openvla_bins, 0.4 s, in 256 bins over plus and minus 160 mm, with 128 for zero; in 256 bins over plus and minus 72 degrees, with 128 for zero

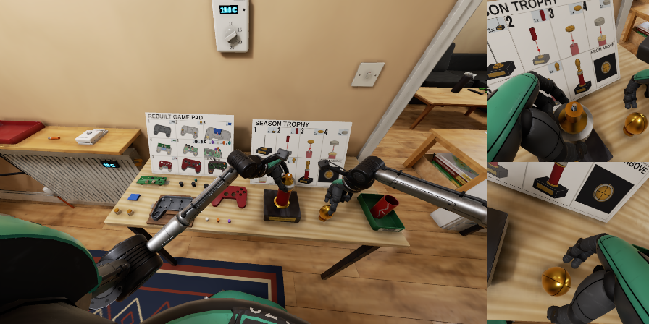R 321 161 600, -17 90 39, 39 -30 87, 64, tips 15 6 125, 24 86 126, 6 86 125, -10 40 66, -21 39 60. L 149 65 566, 57 69 44, -29 67 -69, 38, tips 14 -10 124, 15 -82 125, 6 -45 63, -10 -43 56, -22 -42 51. Base. Camera 627, -1 -72 -70

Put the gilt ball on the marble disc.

128 143 142 128 128 128 148 128 131 128 128 126 128 128 126 128 128 128 128 128 128 128 97 92 116 128 127 127 153 128 137 128 128 116 128 128 129 136 128 129 135 128 129 132 128 128 128
